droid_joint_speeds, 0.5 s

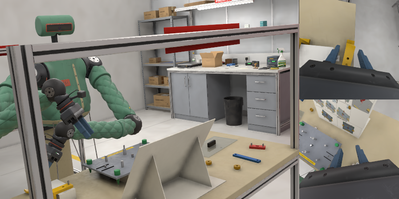R joints 33 59 -14 111 -108 85 -3, 768 -464 274, 46 28 -84, 53 -85 1, 40. L joints 52 -10 -79 90 -118 65 -17, 481 -511 80, -19 -64 -75, -96 29 0, 56. Torso joints 755. Base. Camera 1702 -1301 616, -59 78 -18, 80 59 -8

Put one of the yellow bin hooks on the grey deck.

[0.00, 0.00, 0.00, 0.00, 0.00, 0.00, 0.00, 0.63, -0.07, 0.02, -0.05, -0.05, -0.01, -0.09, -0.08, 0.49, 0.000, 0.000, 0.000, 0.000]
